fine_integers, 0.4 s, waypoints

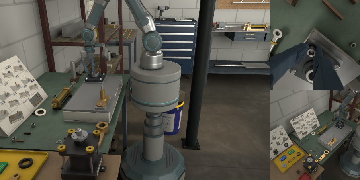R 429 65 929, -1 0 -100, -92 -39 1, 18. Base. Camera -32 1458 1441, 11 -91 -41, -99 -12 0
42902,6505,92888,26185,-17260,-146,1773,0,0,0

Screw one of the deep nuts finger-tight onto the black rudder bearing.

42830,7269,92851,15300,-27337,-5,0,9,-7,0
